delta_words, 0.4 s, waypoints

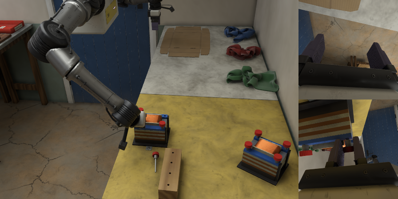R -80 689 916, 11 74 67, -99 0 16, 23. L 16 614 1815, 0 100 0, -13 0 -99, 94. Base. Camera 793, -2 54 84, 100 4 0

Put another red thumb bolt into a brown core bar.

R near 1 tipaway 0 open 15 L right 0 B501500500
